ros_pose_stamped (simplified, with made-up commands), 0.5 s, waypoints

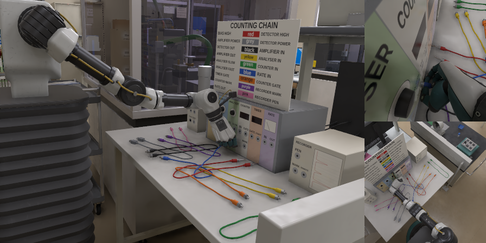R 693 -240 837, 53 33 -78, -7 -90 -42, 1, tips 15 35 106, 19 57 108, 6 45 64, -10 43 56, -22 42 51. Base. Camera -85 -1194 1266, 48 84 -27, 87 -48 3
pose: {position: {x: 0.6928, y: -0.2403, z: 0.8372}, orientation: {x: -0.939, y: 0.091, z: -0.264, w: 0.200}}
gripper: {position: 0.0008}
thumb: {thumb_x: 0.0147, thumb_y: 0.0352, thumb_z: 0.1056}
index: {index_x: 0.0186, index_y: 0.0570, index_z: 0.1076}
middle: {middle_x: 0.0063, middle_y: 0.0451, middle_z: 0.0636}
ring: {ring_x: -0.0100, ring_y: 0.0431, ring_z: 0.0561}
little: {little_x: -0.0219, little_y: 0.0418, little_z: 0.0507}
base: {forward: 0.0000, left: 0.0000, turn_left: 0.000}

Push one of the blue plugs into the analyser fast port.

pose: {position: {x: 0.6919, y: -0.2389, z: 0.8371}, orientation: {x: -0.939, y: 0.089, z: -0.263, w: 0.200}}
gripper: {position: 0.0146}
thumb: {thumb_x: 0.0172, thumb_y: 0.0266, thumb_z: 0.1061}
index: {index_x: 0.0168, index_y: 0.0666, index_z: 0.1073}
middle: {middle_x: 0.0063, middle_y: 0.0437, middle_z: 0.0741}
ring: {ring_x: -0.0099, ring_y: 0.0408, ring_z: 0.0667}
little: {little_x: -0.0211, little_y: 0.0393, little_z: 0.0616}
base: {forward: 0.0001, left: 0.0000, turn_left: 0.000}
